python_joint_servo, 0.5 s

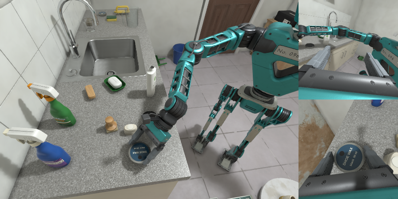R joints 86 30 -95 51 -125 47 54, 749 -319 53, 71 -20 -67, -27 -96 0, 82. L joints 46 29 -16 110 -56 79 -30, 372 61 286, -24 -97 -7, -96 23 12, 94. Torso joints 197. Camera 911 -161 587, -54 -39 -75, -60 80 1
right.servo_j([1.500, 0.530, -1.666, 0.893, -2.186, 0.817, 0.943])
right.gripper.move(0.082)
left.servo_j([0.800, 0.508, -0.276, 1.914, -0.980, 1.372, -0.527])
left.gripper.move(0.094)
torso.move(0.197)

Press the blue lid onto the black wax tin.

right.servo_j([1.569, 0.785, -1.727, 1.536, -2.403, 1.202, 1.443])
right.gripper.move(0.072)
left.servo_j([0.807, 0.507, -0.277, 1.913, -0.979, 1.371, -0.522])
torso.move(0.195)
